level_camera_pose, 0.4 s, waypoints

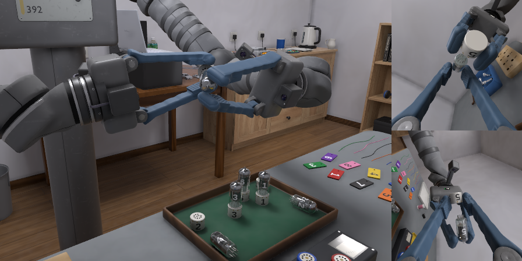R 14 87 505, 90 -15 40, -12 -99 -10, 24. L 28 96 435, -71 -10 -70, -31 93 17, 20. Camera 346, 0 34 94, 100 -1 0
R503522376590485540488401490024 L507524359429490430469593517020

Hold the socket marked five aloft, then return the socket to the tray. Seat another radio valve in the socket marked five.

R503520376589481542485402486000 L506524359429487430466592517000
